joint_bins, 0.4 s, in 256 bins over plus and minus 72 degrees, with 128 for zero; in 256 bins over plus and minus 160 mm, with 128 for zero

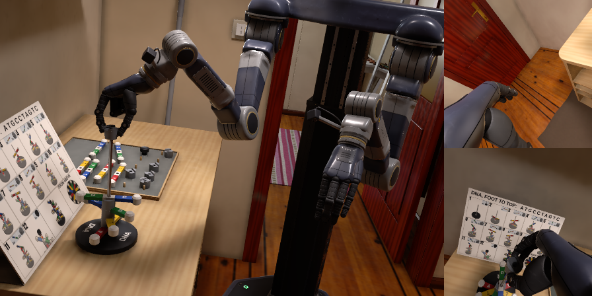R joints -8 49 22 85 -45 -93 56, 595 -364 1038, 32 4 -95, 16 -99 1, 23, tips 15 27 124, 24 66 125, 6 65 125, -10 43 56, -22 42 51. L joints -9 18 -5 114 -7 -96 12, 472 126 951, 0 0 -100, -100 0 0, 96, tips 15 12 123, 21 -106 124, 4 -106 125, -13 -107 122, -28 -104 102. Torso joints 616. Base. Camera 1460 254 1417, -87 -35 -35, -41 90 12

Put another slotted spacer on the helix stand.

127 114 130 127 134 141 134 23 128 128 128 128 128 128 128 128 128 128 128 128 128 128 128 128 128 128 128 128 128 128 255 128 128 128 128 128 128 128 128 128 128 128 128 128 128 128 128 128 128 128
